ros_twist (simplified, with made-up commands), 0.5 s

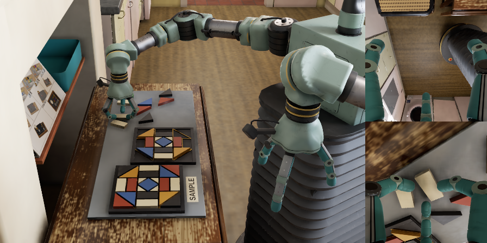R 472 -556 773, 0 0 -100, -100 0 0, 41, tips 0 -29 132, 25 14 133, -25 14 133. L 466 274 1052, 0 0 -100, 0 -100 0, 142, tips 0 82 147, 71 -41 147, -71 -41 147. Base. Camera 1002 745 1600, -44 -73 -52, -86 51 1

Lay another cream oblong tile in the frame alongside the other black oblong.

right_twist: {linear: {x: -0.001, y: 0.000, z: -0.006}, angular: {x: 0.00, y: 0.00, z: -0.01}}
right_gripper: {position: 0.041}
right_thumb: {thumb_x: 0.000, thumb_y: 0.000, thumb_z: 0.000}
right_index: {index_x: 0.000, index_y: 0.000, index_z: 0.000}
right_middle: {middle_x: 0.000, middle_y: 0.000, middle_z: 0.000}
left_twist: {linear: {x: 0.000, y: 0.000, z: 0.000}, angular: {x: 0.00, y: 0.00, z: 0.00}}
left_gripper: {position: 0.142}
left_thumb: {thumb_x: 0.000, thumb_y: 0.000, thumb_z: 0.000}
left_index: {index_x: 0.000, index_y: 0.000, index_z: 0.000}
left_middle: {middle_x: 0.000, middle_y: 0.000, middle_z: 0.000}
cmd_vel: {linear: {x: 0.000, y: 0.000}, angular: {z: 0.000}}
